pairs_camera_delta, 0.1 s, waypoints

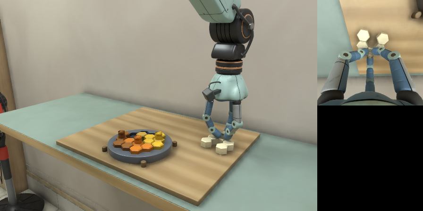R 162 67 647, 1 96 29, -36 -27 89, 11, tips 0 -13 146, 12 6 146, -13 7 146. Camera 303, -1 -95 -30

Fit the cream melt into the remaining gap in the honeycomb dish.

position x=+0 y=-27 z=-9 rotation rx=+0.3 ry=-0.9 rz=+0.1 grip=-11 thumb thumb_x=+0 thumb_y=+11 thumb_z=-6 index index_x=-17 index_y=-9 index_z=-10 middle middle_x=+16 middle_y=-9 middle_z=-10
